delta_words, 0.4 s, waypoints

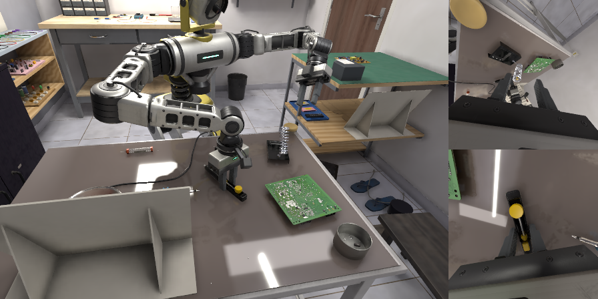R 26 508 560, 0 100 -1, -75 -1 -66, 27. L 295 347 809, -27 71 -65, 57 -43 -70, 48. Base. Camera 1242, 2 57 82, 100 -3 0

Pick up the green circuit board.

R up 8 away 1 tipaway 0 open 15 L right 0 B500500500
